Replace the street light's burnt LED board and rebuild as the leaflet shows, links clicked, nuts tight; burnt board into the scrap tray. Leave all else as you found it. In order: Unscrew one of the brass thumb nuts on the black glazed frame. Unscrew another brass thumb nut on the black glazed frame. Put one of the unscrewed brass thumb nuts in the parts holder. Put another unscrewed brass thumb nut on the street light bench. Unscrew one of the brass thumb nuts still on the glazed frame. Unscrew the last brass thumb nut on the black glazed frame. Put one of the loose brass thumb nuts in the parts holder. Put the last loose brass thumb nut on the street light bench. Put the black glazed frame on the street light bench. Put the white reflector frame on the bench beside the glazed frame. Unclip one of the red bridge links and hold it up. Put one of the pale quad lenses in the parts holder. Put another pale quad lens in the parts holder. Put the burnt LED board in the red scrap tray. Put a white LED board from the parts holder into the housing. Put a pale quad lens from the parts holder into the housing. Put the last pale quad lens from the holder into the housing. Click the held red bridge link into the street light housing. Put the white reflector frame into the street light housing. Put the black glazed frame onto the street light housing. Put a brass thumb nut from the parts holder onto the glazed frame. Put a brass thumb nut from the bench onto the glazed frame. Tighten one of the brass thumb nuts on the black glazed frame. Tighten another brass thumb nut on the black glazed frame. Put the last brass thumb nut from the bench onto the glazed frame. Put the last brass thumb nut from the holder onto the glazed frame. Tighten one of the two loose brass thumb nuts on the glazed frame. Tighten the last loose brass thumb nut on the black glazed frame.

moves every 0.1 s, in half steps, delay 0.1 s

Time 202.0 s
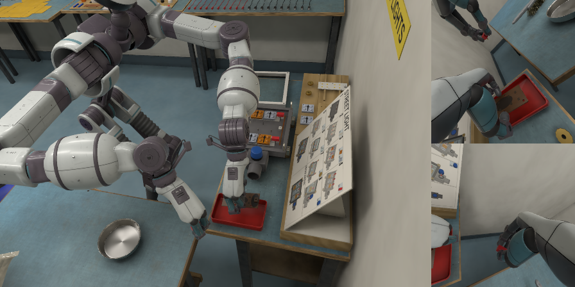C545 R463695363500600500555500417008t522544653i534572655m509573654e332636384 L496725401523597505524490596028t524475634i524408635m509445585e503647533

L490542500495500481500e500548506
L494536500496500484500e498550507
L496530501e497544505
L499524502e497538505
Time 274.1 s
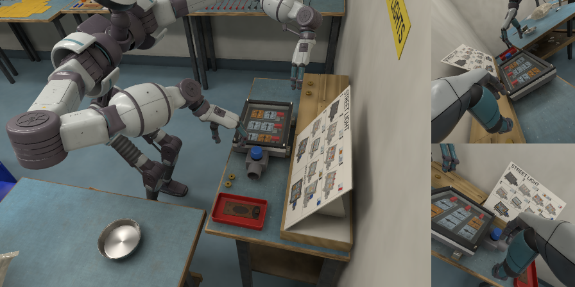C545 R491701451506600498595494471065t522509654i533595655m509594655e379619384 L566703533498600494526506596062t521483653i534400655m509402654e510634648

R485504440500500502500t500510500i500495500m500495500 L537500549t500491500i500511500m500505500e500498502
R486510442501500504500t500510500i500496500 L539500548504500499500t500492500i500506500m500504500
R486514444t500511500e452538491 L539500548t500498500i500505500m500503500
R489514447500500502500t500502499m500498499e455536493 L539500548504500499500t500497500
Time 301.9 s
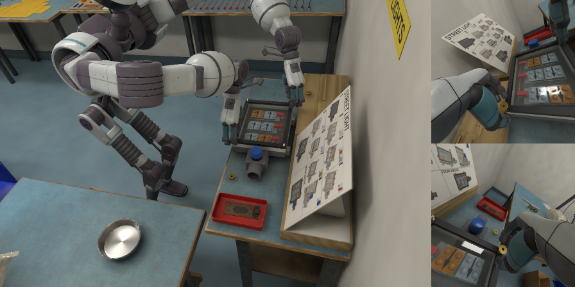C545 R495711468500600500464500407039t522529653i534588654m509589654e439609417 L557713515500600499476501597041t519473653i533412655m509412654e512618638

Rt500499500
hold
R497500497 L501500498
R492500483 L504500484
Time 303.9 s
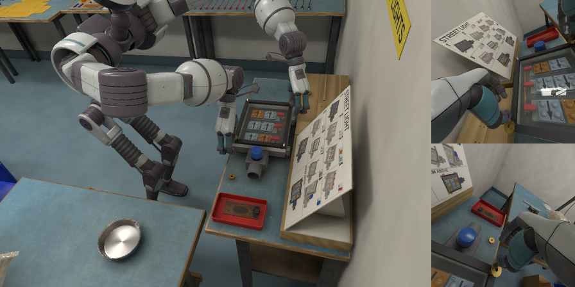C545 R490711456501600500464500407033t520535652i534588654m509589654e430609409 L559713503500600500476500597032t525465652i533412655m509412654e515618627

R490500517t500490502 L483500504t499507501
R495502520t500488502 L486502512t498506501
R499500523t499486502 L488500517t498507501
R506500525t500484502 L493500520t497509501
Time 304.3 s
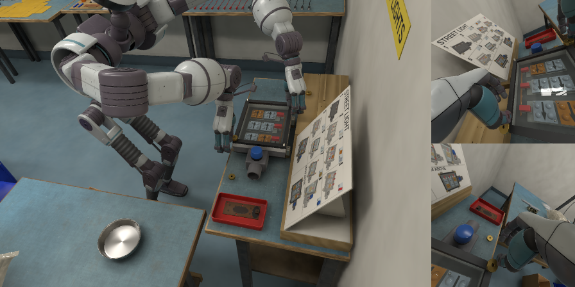C545 R488711459501600500464500407032t520536652i534588654m509589654e430609410 L556713504500600500476500597034t525467652i533412655m509412654e514616628

R512502522t502484502 L499502521t496509501
R516502517t504485502 L505502519t495509501
R519502510 L509502518t494509501
R520502505t506497501 L512502516t493507501
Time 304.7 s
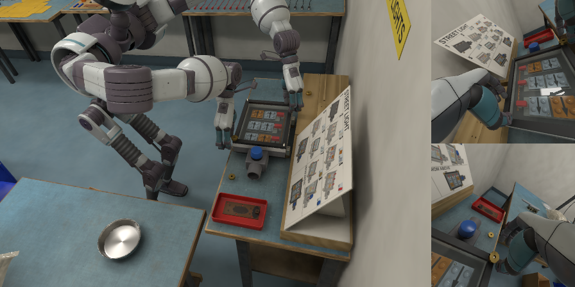C545 R489711462501600500465500406047t517521653i534588654m509589654e433609412 L554713507500600500476500597039t525471653i533412655m509412654e513616631

R519502501t505502500 L516500513
R516502500t503505500 L516500513t493500499
R514500497t502506500 L510500516t494497499e497502511
R513500493t501508499 L502500524t495494499e493500520
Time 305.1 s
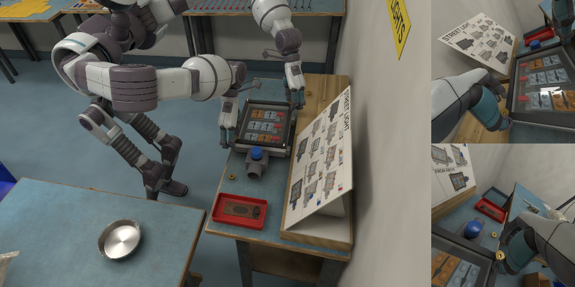C545 R493711463500600500464500407049t523519654i534588654m509589654e435609414 L557713511500600500476500597047t520480654i533412655m509412654e513617634

R512500489t500508499 L496498526t500494499e491498523
R507500486t499509499 L496498517t503496500
R504500484t499509499 Lt504497500
R501500481t499510499
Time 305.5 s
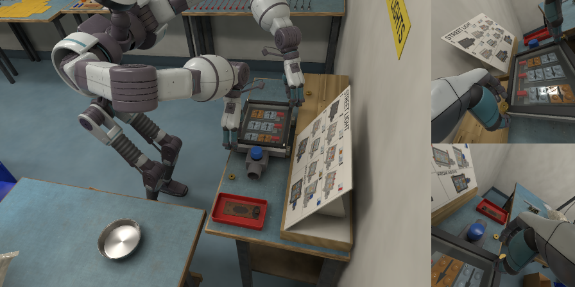C545 R495711461500600500464500407047t524521654i534588654m509589654e435610414 L557713515500600499476501597041t519473653i533412655m509412654e512617638

R497500480t498512498
R493500481t497512498e487494491
R488500484t495511498e488492493
R483500488t494507499
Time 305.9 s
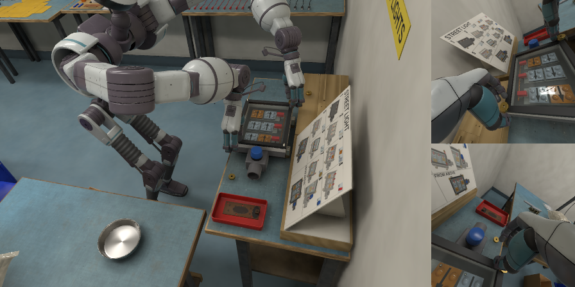C545 R495711458501600500464500407040t526529653i534588654m509589654e434609412 L557713515500600500476500597040t521473653i533412655m509412654e512617638

R480500493t494503499
R479500497t494499500
R480500503t495496500
R483500506t497495501
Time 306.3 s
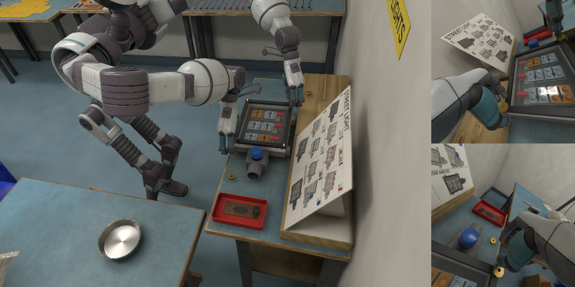C545 R492711456501600500464500407032t520536652i534588654m509589654e431609410 L557713515500600500476500597040t521472653i533412655m509412654e512617638

R486500510t498494501
R489500515t499492502
R492500518t500491502
R497500521t500490502
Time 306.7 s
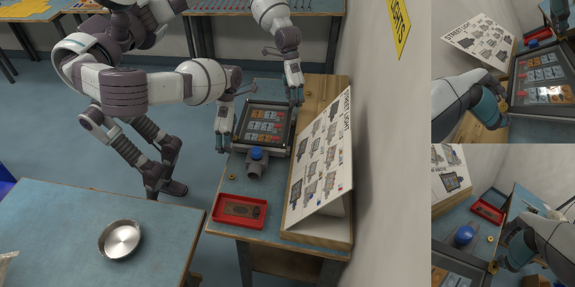C545 R488711457501600500464500407033t519535652i534588654m509589654e430609410 L557713515500600500476500597040t521472653i533412655m509412654e512617638

R501500522t501489501
R506502523t502488501
R504502524t504488501
R491500523t505491501
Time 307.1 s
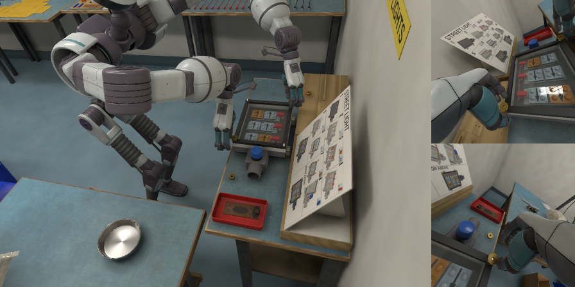C545 R488711462501600500464500407041t517527653i534588654m509589654e432609411 L557713515500600500476500597040t521472653i533412655m509412654e512617638

R489500521t505496501
R507500521t501503500
R530500519t500506499e527498526
R542500510t500506499
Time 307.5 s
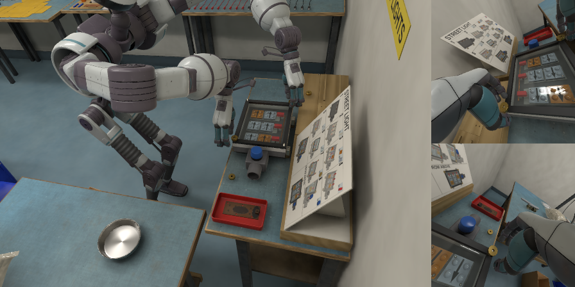C545 R488711467501600500464500407046t522522654i534588654m509589654e435609413 L557713515500600500476500597040t521472653i533412655m509412654e512617638

R538500503
R522500499t500502500
R506500499
hold
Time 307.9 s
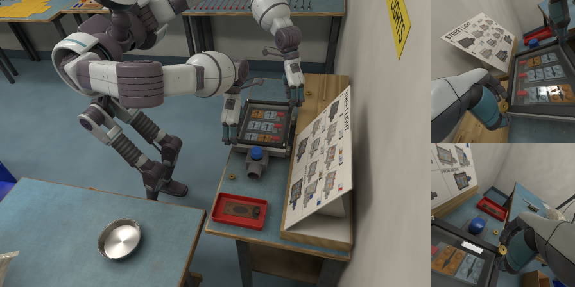C545 R495711467500600500464500407041t522527653i534588654m509589654e439609417 L557713515500600500476500597040t521472653i533412655m509412654e512617638

hold
R500500500500482500500t499502500i500498500m500498500 L500502502500482500500t501497500i500503500m500502500
R500500500500464500500t499504500i500496500m500495500 L500502502500464500500t501499500i500501500m500500501
R500500500500456500500 L498498499500456500500t501493499i500503500m500503500e492448483
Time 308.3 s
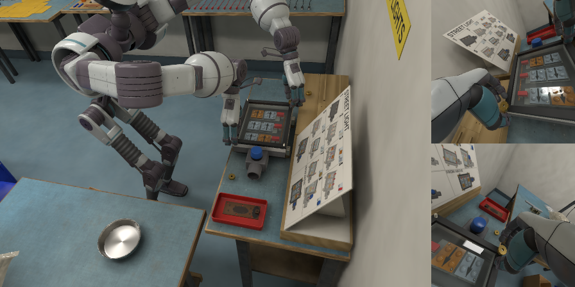C545 R495711467500600500472500404039t521528653i534587654m509588654e438609417 L557714515500600500468500595038t521471653i533413655m509413654e511615637

R498500499502454500500t500503500i500499500m500499500 L496498499502456500500t500498500m500502500e497482495
R498500500500454500500t500499500m500500501 L498502500502456500500t500498500e502516508
R500500502500454498500t501500500i500500501m500499500 L500504500500448500500t500491498i500505499m500505498e508548515
R502500501500454498500t501508498i499496499m500495498 L502502500500438498500t500499500i500501500m500501500e512572516
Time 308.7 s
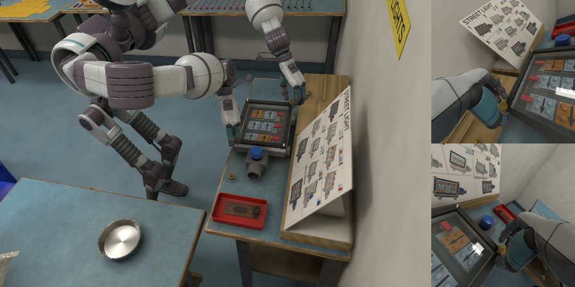C545 R494711467500600500505500400034t521531653i534585654m509585655e434607414 L556713515499600500440499580033t522468653i533415655m509415654e510611636

R500500500502450500500t500501500i500499500m500499500 L500502502501428498500t500493498i500504499m500504499e515570502
R498500499502448500500t500504499i500497499m500498499 L500498500501416498500t500504501i500498500m500499501
R497500497502446500500t499497501i501501500m500502501e453490468 L499498496501404498500
R499500496501442498500e444506458 L499500496502396500500i500498501
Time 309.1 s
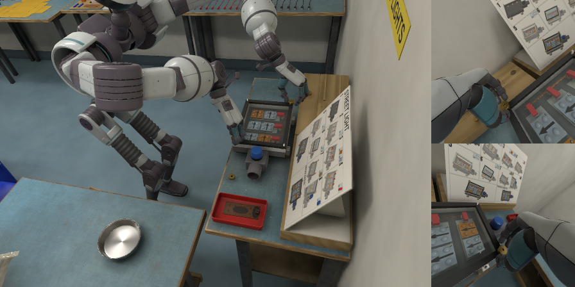C545 R495711468500600500541500409028t522534652i533583654m509582654e428605409 L557713515499600499406499535026t522464652i533418654m509417654e513623636

R500500498501440498500e435532444 L500502498504392499500
R500500500502440500500 L500502498504392499500
R500502498502442500500 L499502496504396499500e519502386
R500500500501460498500 L498500499506430500500
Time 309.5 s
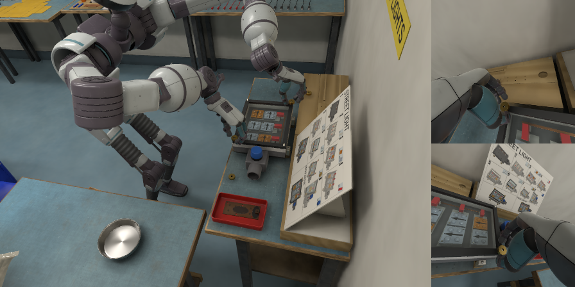C545 R495711467500600499572500431031t521532653i534583654m509583654e416608401 L557713515500600498405499469030t522467653i533416655m509416654e518624617

L498498499506472500500
hold
R500500502
hold
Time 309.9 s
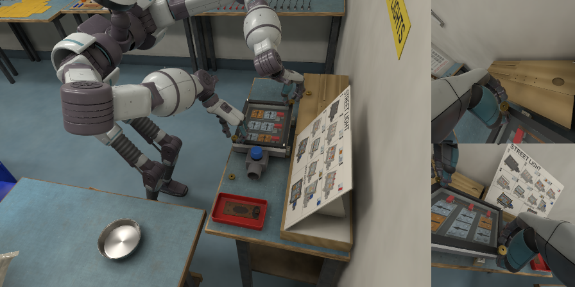C545 R495711467501600499583499445031t521532653i534583654m509583654e410609397 L557713515500600500419500441030t522467653i533416655m509416654e520624607

L500500498500500500500
hold
R500502498
L500500502
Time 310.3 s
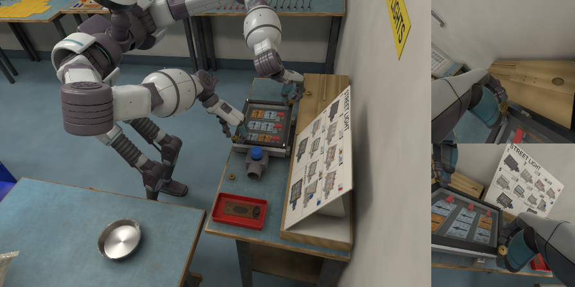C545 R495711467501600500583499444031t521532653i534583654m509583654e410609397 L557713515500600500419500441030t522467653i533416655m509416654e520624607

hold
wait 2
Rt500503500i500498500m500497500 Lt500497500i500504500m500503500
Rt500505500i500497500m500495500 Lt500495500i500506500m500505500
Ri500497500 Li500506500
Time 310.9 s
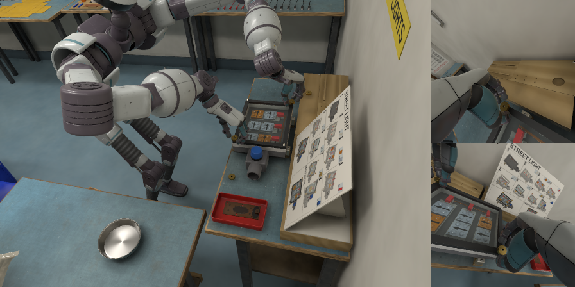C545 R495711467501600500583499444030t521533653i534583654m509583654e410609397 L557713515500600500419500441029t522467653i533417655m509417654e520624607

R500500500500502500500t500504500i500497500m500495500 L500500500500502500500t500496500i500506500m500505500
Rt500499500i500496500m500495500 Lt500501500i500506500m500505500
Rm500495500 L502500500500502500500i500501500
R500500500500502500500i500496500m500495500 Lm500505500
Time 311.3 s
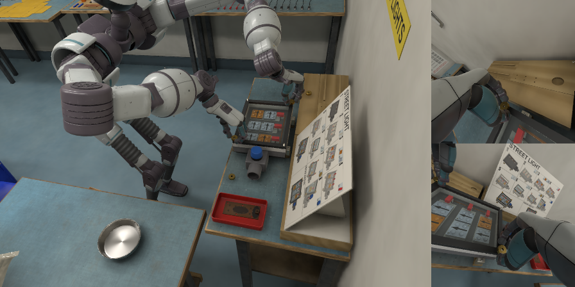C545 R494711467501600500582499443022t521536653i534579654m509577654e410609397 L557713515500600500419500442020t522464653i534423655m509423654e520624607

R500500500i500496501m500501500 L500502498500502500500t500494499i500504499m500501500
Rm500501500 Lt501486497i499508498m500504498
Rt501505499i499499499m500497498 Lt501484496i499509497m500505497
R500502500500502502500t501513497i498496497m500492497 L500500500500502500500t501483496i498509497m499507497
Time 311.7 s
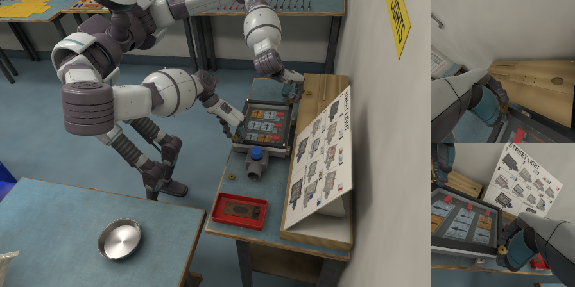C545 R495711467501600500582499443021t521534653i534576655m509575655e410609397 L557713515500600500418500443018t522464653i534425655m509425655e520624607

R500502500500508502500t501514496i498495497 L500500500500508500500
R500500500500542500500t501515496i499493498m499492497 L500500500500542500500e493486539
R500500500500578500500t501515496 L500500500500580500500m500506497
R502500501498596500500t501516496i499492498m499492497e592504555 L500500502498598500500t503485496i499509497e479490596
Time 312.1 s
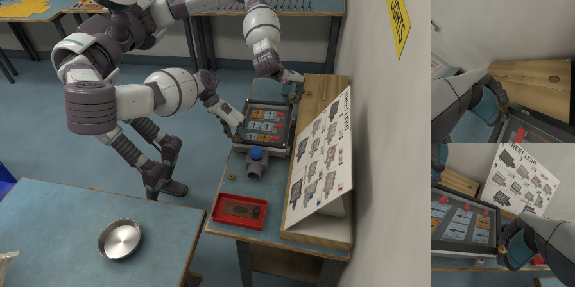C545 R494712467501600501574500433017t522537653i533576654m509573654e414609399 L557713514500600500412500453015t521461653i534425655m508425654e519623610

R502500501498600500500t501518495m500491497 L500500502498602500500t503483495i499511497m500507497
R502500500496600501500t502521494i498491497m500490496e579516554 L500500502498604500500t503480493i498512496m500508496e474502601
R502500500499600502500i498490496 L500500500498602500500t502478493i497513496m500509496
R504500499499592502500t502522493e554510542 L500500500496590501500e476498568
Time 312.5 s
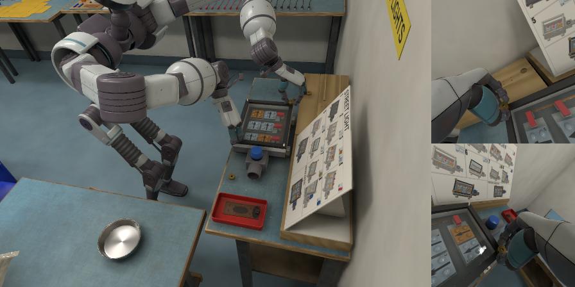C545 R494712467502600501513501401016t521537653i534575654m509573654e430612409 L557713515500600502403499524015t522461653i534426655m508426654e515622629

R504500499499582502500i499491497e542484543 L500500500496578501500e482484542
R502500500499564502500 L500500500496560501500i498513495
R501498498499534502500 L500500500496532501500
hold
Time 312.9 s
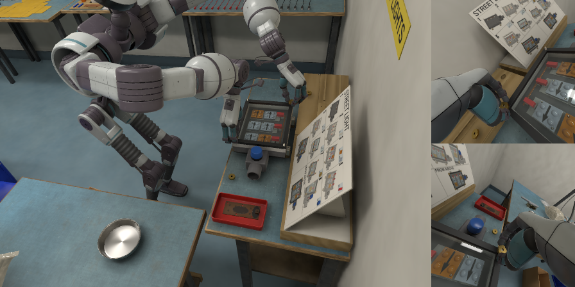C545 R494712467501600500460501408016t520538653i534575654m509574654e439612416 L557713515501600501428500569015t523461653i534425655m509426654e512620639

R501500498
hold
R501500498500512500500 L498500499500510500500e500494498
R501500498500536498500t504521493m499488494 L498500499500532502500e497480497
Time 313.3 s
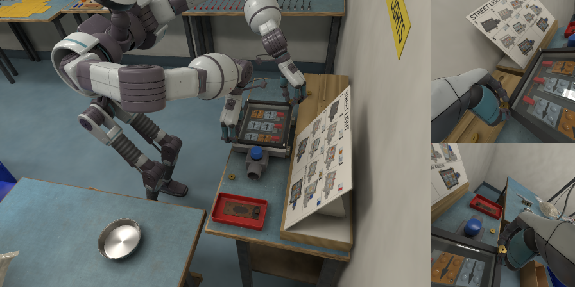C545 R494712467500600500452500412016t520538653i534575654m509574654e440612417 L557713515500600500434500575015t523461653i534425655m509426654e511620640

R501500498500556498500e507508504 L498500499500548502500
R501500498500564500500 L498500499500552500500t499479493i497514495m500508497
R503500497500568500500 L498500499498554500500e505556513
R501500498502570500500e499514494 L498500499498556500500e507592519
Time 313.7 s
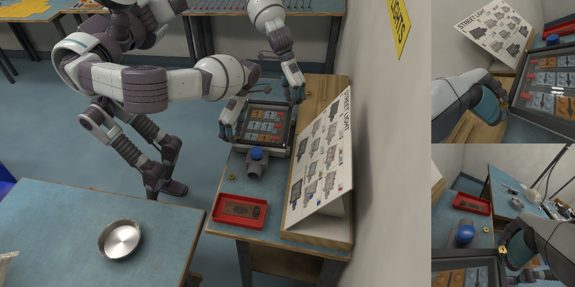C545 R494712467501600500430500429016t520538653i534575654m509573654e441614417 L557713515500600500453500588015t524461653i534425655m509426654e511619640

R501500498502572500500 L498500500500560502500e509602510
R501498496500574500500t506521494 L498500500500566502500
R501500496500572500500 L496500499500574502500
R501500496502568500500t509522494i498493498 L496500499500578500500t495479493e519542452
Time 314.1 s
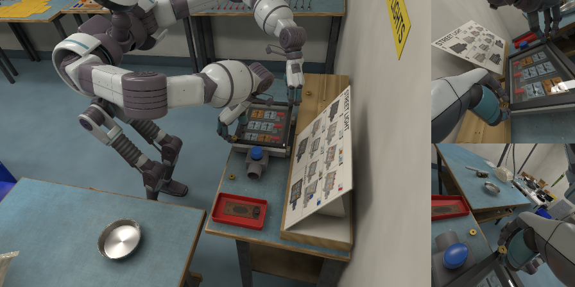C545 R494712467501600500404500471016t518538652i534574654m509575654e440618415 L557714515501600500491500600015t525461653i534424655m509426654e513637641

R499500496502572500500 L498502500500588500500
R499500494502578500500 L502502500502598501500e528526404
R499500496502558500500 L500502500502576501500
R499500496502528500500 L498500500502536501500
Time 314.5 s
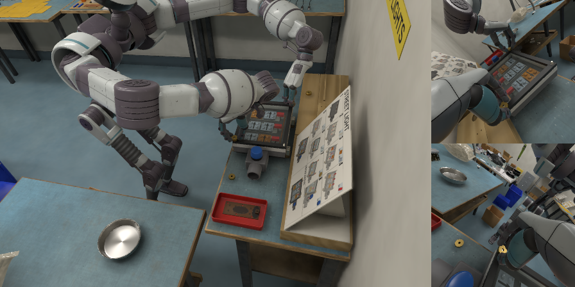C545 R494712467501600499402501522015t519539652i534574654m509574654e434620409 L557714515501600499548500588014t525460653i534426655m508426654e517645628

Rm499485494 L497500503t492479492m500505497
R500500500
hold
Rt509521494
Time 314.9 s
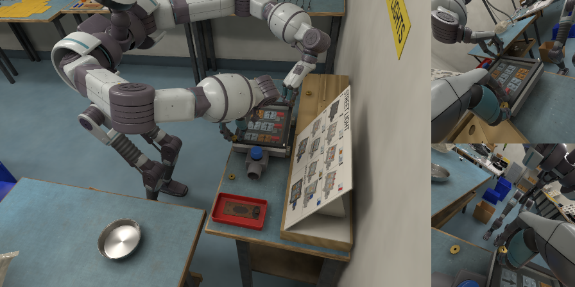C545 R494712467500600500408500539015t518539652i534574654m509575654e432620408 L557714515500600499568500573014t526461653i534425655m508428653e519646623

hold
R498500500 Lt491479493
hold
hold
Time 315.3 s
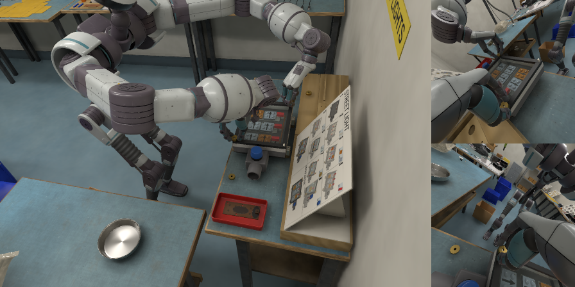C545 R494712467500600500408500539015t519539653i534574654m509575655e432620408 L557714515500600500568500574014t526461653i534425655m508427653e519646623

R500500500500534500500t509521493 L497500503502542500500e510500456
R498500500500566500500 L498500500502582500500
R498500499500582500500e442500459 L498500499502600500500t492480493m501507497e516500391
R500500498502582500500 L499500496501602498500
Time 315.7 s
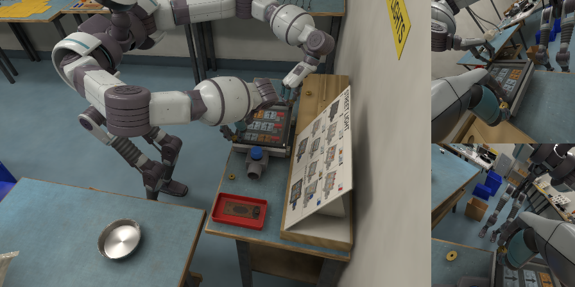C545 R494712467500600500415500553015t520538653i534574654m510575654e428621404 L557714515500600499580500560015t524461653i534425655m508426654e520647615

R500500500502584500500 L501500496501602498500t500479493i499509497m500511496e507486395
R500500498501584498500t511522493 L499500496504602499500
R495500497501584498500 L500500498505602497500e498460418
R493498498501578498500 L500500502505594497500i497513496m500507497e498452433
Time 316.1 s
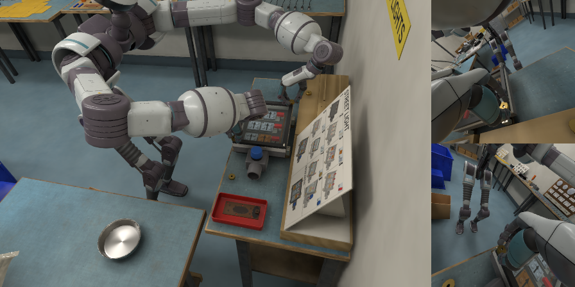C545 R495712467500600499465501594015t518539652i534576654m509572654e416620397 L557714515500600498598500483015t526462653i534426655m508427654e521645596

R496498499501550498500 L500498500505560497500
L500500500503524497500t493479493m500506497
R500500500502504500500t508521493m498484492
hold
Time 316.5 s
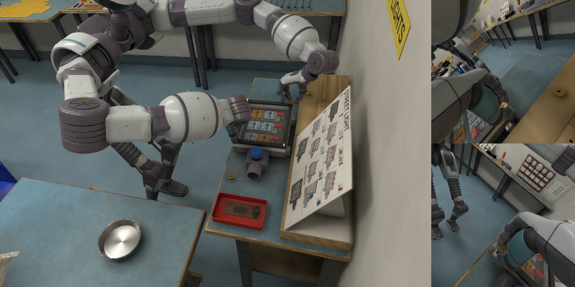C545 R494712467501600500501500600016t521539653i534574654m509575655e406618393 L557714515500600499581500442013t530461653i534427655m508428653e521639587

Rt506516495i499495498m499488495 Lt493484495i499509497m500504498
Rt502505499i500498500m501496499 Lt498494498i500503499m500501499
Rt500499500i500501500m501501500 Lt500501500i500499500m500499500
hold
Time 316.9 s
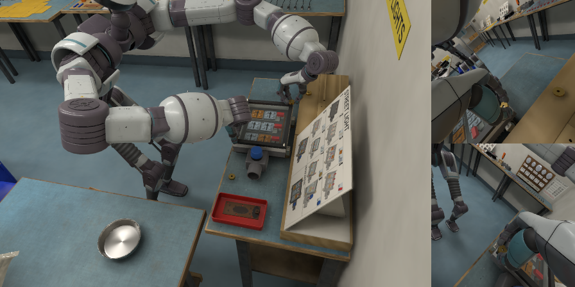C545 R494712467501600500501500600016t521538652i534574654m509575655e406618392 L557714515501600500581499442014t530461653i534427655m508427653e521639587

Rt501500500i499501500m500501500 Lt499501500i499499500m500499500
Rt501500500i500501500m500501500 L500500500t499501500m500499500
Rt501497500i500503500m500503500 Lt499503500i500497500m500497500
Rt501493500i500508500m500509500 Lt496507500i500491499m500491500
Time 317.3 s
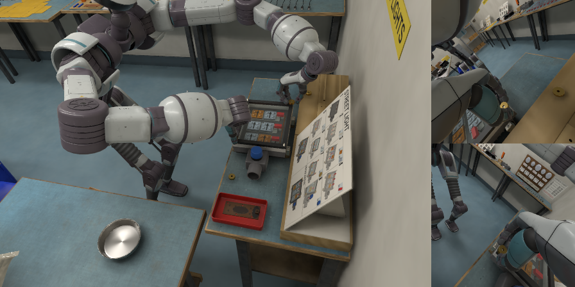C545 R494711467501600500502500600021t521536653i534577655m509577655e405618392 L557714515501600500581499441018t531464653i533424655m508425653e521639587

Rt501492500i499509500m500511499 Lt493509500i500487499m501488501
Rt500496500i499506500m500506499 Lt493505500i500492500m501491501
Rt500500501i500502500m500501500 Lt495501500i500497500m501497501
Rt500502500 Lt497498500
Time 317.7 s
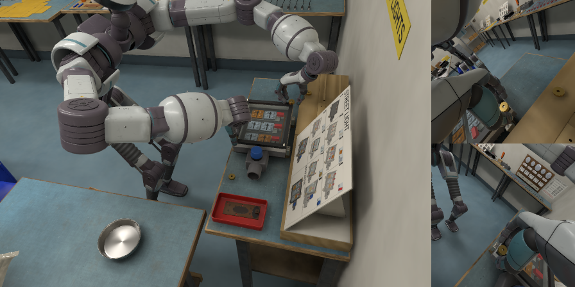C545 R494711467501600500502500600037t521529653i533585655m509587654e405618392 L557714515501600500581499441037t525471653i533414654m508415654e521639587

Li500501500
hold
hold
L500500500500460500500t500499500i500501500m500501500
L500500500500420500500t500498500e502514541
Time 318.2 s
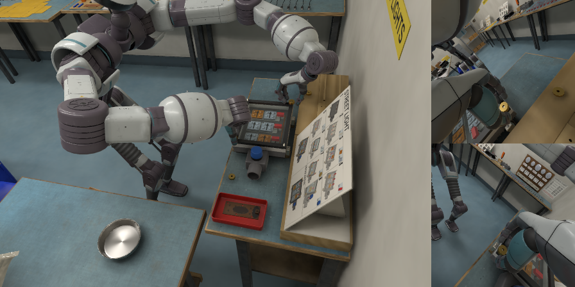C545 R494711467501600500502500600034t522531653i534585655m509586655e405618392 L557714515501600500581499441034t522469653i534414654m509415654e521639587

L501500504500400502500t500490498i500504499m500505498
L503498503498398500500t500499500i500501500m500501500e501512580
L500498502498398500500t500492498i500504499m500504499e497506596
L498498500496398501500t500504501i500499501m500498501e493498605
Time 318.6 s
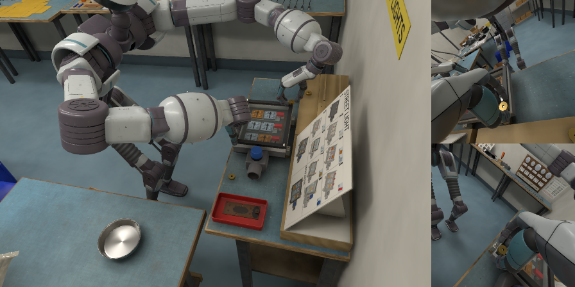C545 R494712467501600500502500600034t522531653i534585655m509586655e405618392 L557714515501600502600499502026t522464652i534417654m509418653e521642598

L500498500496398501500
L500498502496398501500e481492614
L500500502496398499500
L500496500496406499500e474480601
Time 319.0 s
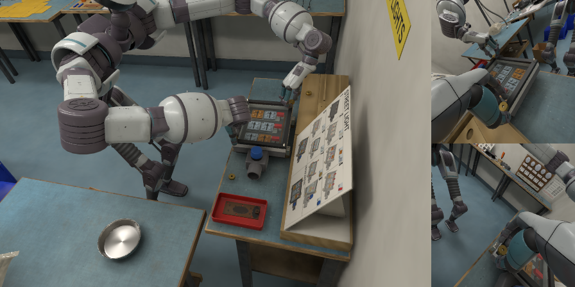C545 R494712467501600500502500600034t522531653i534585655m509586655e405618392 L557714515501600503573498568031t522468653i534416655m509417654e519641619

L498498500494440500500
L498498499494476500500
hold
hold
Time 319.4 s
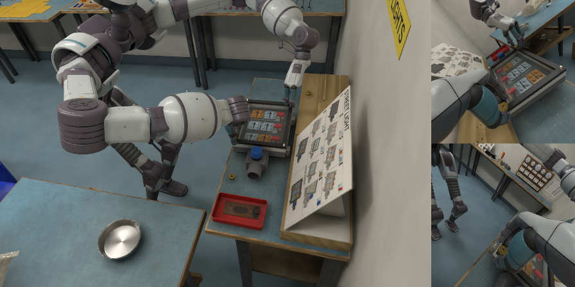C545 R494711467501600500502500600034t522531653i534585655m509586655e405618392 L557713515500600501536499593031t522468653i534416655m509417654e516638633

L502502501500500500500
L500500502
Lt500496500i500505500m500503500
L500500500500502500500t500494500i500506500m500505500
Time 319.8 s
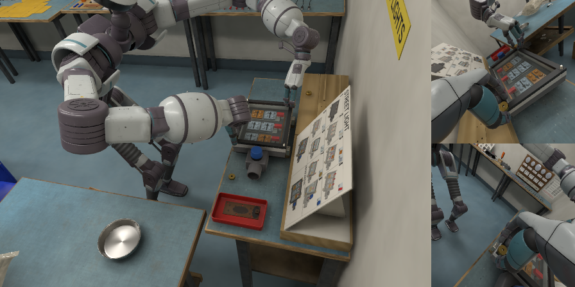C545 R494712467501600500502500600034t522531653i534585655m509586655e405618392 L557714515500600500535500594031t522468653i534416655m509417654e516638633

Li500506500
Lt500495500i500506500m500505500
Lt499500500i500506500m500505500
L500500498500502500500i500501499m500505500
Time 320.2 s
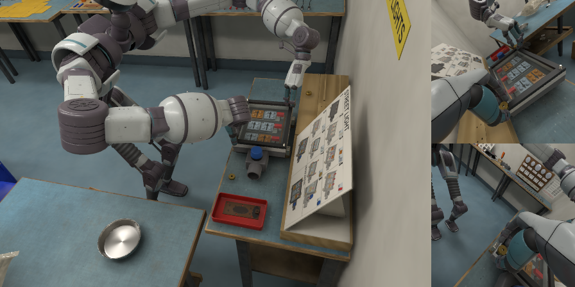C545 R494712467501600500502500600034t522531653i534585655m509586655e405618392 L557714515500600500536500593020t522463654i534423655m509422654e516638633

Lt500498499i500503499m501500500
L500502500500502500500t501488497i499506498m500502498
Lt502479495i499510498m500506497
L500500500500502500500t502481495i498509497
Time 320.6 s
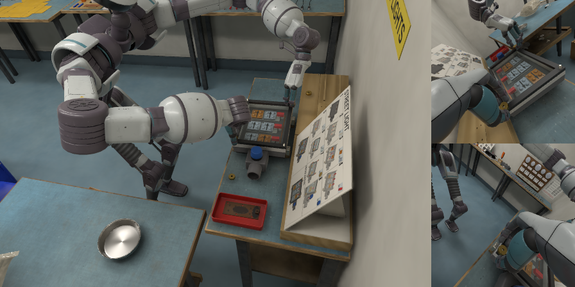C545 R494712467501600500502500600034t522531653i534585655m509586655e405618392 L557714515500600500537500593019t521463653i534425655m509424654e516639633

hold
Lt502483495i498509497m499508497
L500500498500522500500t503480494i498510497e507500478
L500500500500560500500t503478492i498511496m499509496
